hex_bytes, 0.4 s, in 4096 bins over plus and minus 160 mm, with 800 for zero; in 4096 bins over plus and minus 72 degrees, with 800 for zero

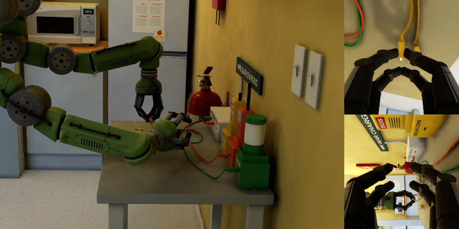R 50 445 1532, 52 0 85, 0 100 0, 28, tips 18 -22 147, 18 22 147, -18 22 147, -18 -22 147. L -71 496 1820, 0 100 0, -93 0 -36, 3, tips 19 8 145, 18 -11 145, -18 -4 145, -18 5 145. Base. Camera 552, 1 26 97, 100 -3 0

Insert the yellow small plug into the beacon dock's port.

6D58378B27F480D80CC7A800800800800800800800800800800800800BC17366C7800801CC3FFF800800800800800800800800800800800800800800800
